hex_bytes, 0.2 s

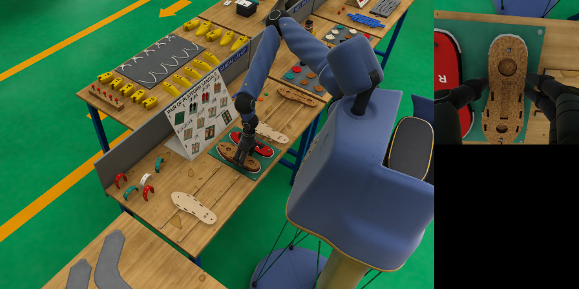R 149 1440 1197, -1 100 1, -60 0 -80, 64, tips 0 -43 176, 15 42 178, -15 44 178. Base. Camera 1484, 0 74 67, 100 0 0

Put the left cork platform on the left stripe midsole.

8028007FB8008008008B08007D1801800830802800824801800800800
